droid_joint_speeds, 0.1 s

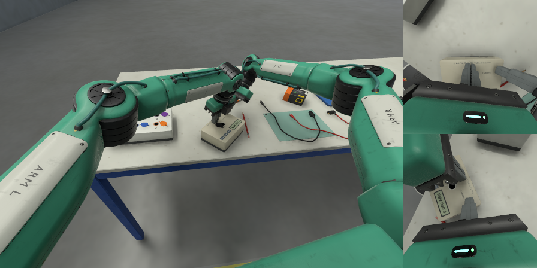R joints 94 38 -110 57 -40 84 -103, 703 -283 926, -24 57 -79, 92 39 0, 0. L joints 96 -22 -108 43 95 -80 92, 662 -219 925, 20 10 -97, 45 -89 1, 2. Torso joints 594. Camera 134 -24 1389, 69 -18 -70, -25 -97 0

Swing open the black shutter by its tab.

[0.00, 0.00, 0.00, 0.00, 0.00, 0.00, 0.00, 1.00, -0.04, 0.00, 0.09, -0.02, -0.03, -0.30, 1.12, 0.95, -0.003]
